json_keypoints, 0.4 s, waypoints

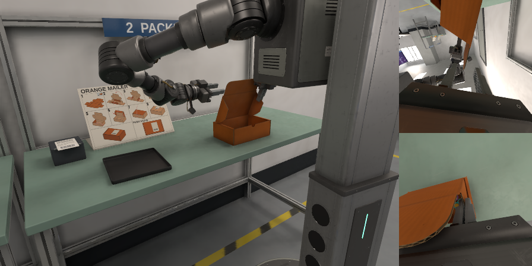R 500 -116 179, 39 8 -92, 16 -99 -1, 2. L 461 133 256, 19 -98 0, 90 17 40, 39. Base. Camera -543 632 434, 88 -35 -32, -38 -92 -3
{"right": {"points": [453.0, -125.2, 288.6, 498.6, -105.3, 178.9, 502.1, -126.8, 178.6]}, "left": {"points": [437.5, 250.3, 256.7, 487.1, 137.7, 268.4, 434.0, 127.3, 244.5]}, "base": [0.0, 0.0, 0.000]}

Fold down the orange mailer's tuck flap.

{"right": {"points": [453.3, -125.6, 287.5, 499.0, -106.2, 177.8, 502.2, -125.9, 177.5]}, "left": {"points": [451.6, 190.0, 257.2, 482.4, 73.7, 261.4, 464.3, 70.4, 253.4]}}
